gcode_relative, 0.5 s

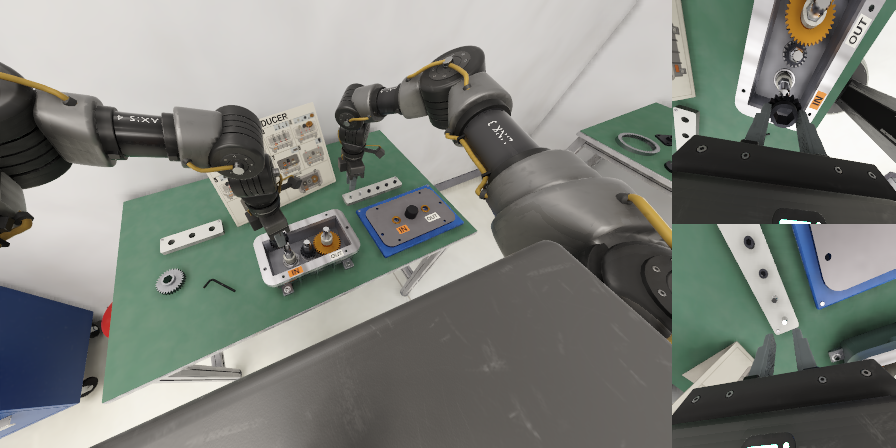R 627 -298 90, -1 0 -100, -99 15 1, 25. L 455 -5 174, 0 0 -100, -98 -18 0, 35. Base. Camera 117 -28 669, 52 -22 -82, -38 -92 0

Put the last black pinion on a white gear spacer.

T2 G91 G1 X2.2 Y-8.0 Z-6.5 A0.0 B0.0 C0.0 S0.0
